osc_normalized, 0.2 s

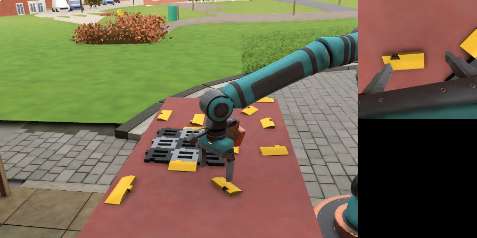R 636 345 853, 0 -1 -100, 82 -57 0, 110. Base. Camera 467 1278 1407, 27 -89 -37, -96 -28 -4

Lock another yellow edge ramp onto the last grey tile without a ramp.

[-0.078, 0.054, -0.064, -0.001, 0.000, -0.099, -1.00, 0.000, 0.000, 0.000]
